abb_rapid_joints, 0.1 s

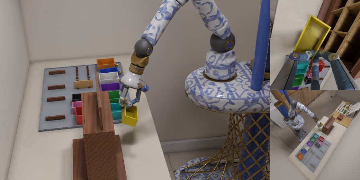R joints -20 26 8 111 -10 20 39, 535 235 970, 36 18 -91, 93 -10 35, 0, tips 0 -10 146, 6 4 145, -4 4 145. Torso joints 558. Base. Camera 634 1663 1871, -9 -86 -50, -99 12 -3
MoveAbsJ [-19.5,25.6,8.3,110.6,-10.1,20.3,38.6], vmax, fine, tool0;
g_MoveTo 0.0;
Set_thumb [0.0,-9.7,145.9];
Set_index [5.9,4.4,145.1];
Set_middle [-4.4,4.4,145.3];
Set_torso [558.3];
Set_base [0.0,0.0,0.0];

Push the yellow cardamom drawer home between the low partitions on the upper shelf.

MoveAbsJ [-30.1,24.6,0.3,110.6,-8.3,20.5,55.7], vmax, fine, tool0;
g_MoveTo 19.8;
Set_thumb [0.0,11.7,132.3];
Set_index [-18.0,-9.9,126.1];
Set_middle [18.7,-10.7,124.1];
Set_base [-0.1,0.1,0.0];
